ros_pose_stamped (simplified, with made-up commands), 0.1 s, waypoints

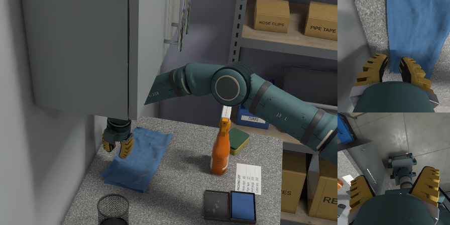R 459 75 248, 0 0 -100, 0 -100 0, 87. L 182 848 62, 4 9 -100, -16 -98 -9, 27. Camera -905 384 1058, 78 22 -59, 31 -95 5
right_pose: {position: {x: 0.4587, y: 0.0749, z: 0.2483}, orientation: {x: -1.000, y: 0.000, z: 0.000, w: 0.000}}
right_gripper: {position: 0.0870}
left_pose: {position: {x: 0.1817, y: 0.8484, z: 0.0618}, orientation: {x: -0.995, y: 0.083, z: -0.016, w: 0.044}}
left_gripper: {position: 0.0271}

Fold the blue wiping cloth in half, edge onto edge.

left_pose: {position: {x: 0.1351, y: 0.8513, z: 0.0551}, orientation: {x: -1.000, y: 0.026, z: -0.001, w: 0.004}}
left_gripper: {position: 0.0250}
